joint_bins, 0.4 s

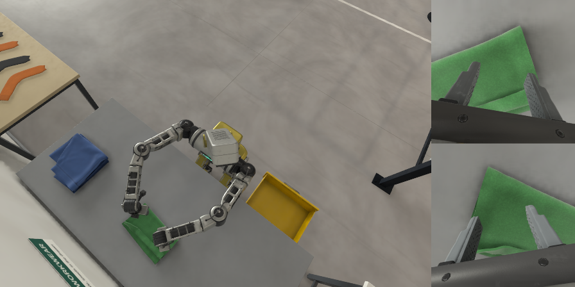R joints 105 16 -102 57 106 -92 10, 566 -119 870, 0 0 -100, -50 87 0, 60. L joints 102 7 -98 43 103 -95 -5, 587 92 870, 0 0 -100, 65 76 0, 60. Torso joints 241. Base. Camera 507 267 2217, -37 -21 -91, -61 79 6

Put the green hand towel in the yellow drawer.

126 127 127 127 127 130 184 138 125 126 129 124 126 129 180 139 128 128 128 128
